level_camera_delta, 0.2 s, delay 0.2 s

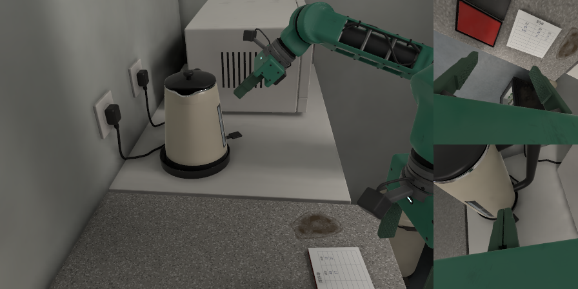R 26 369 806, -71 71 7, 10 0 99, 0. L 234 397 320, 0 100 0, -4 0 100, 104. Base. Camera 521, -3 53 85, 100 5 0

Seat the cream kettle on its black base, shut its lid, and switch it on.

R490582507500500500501 L500500500 B500500500
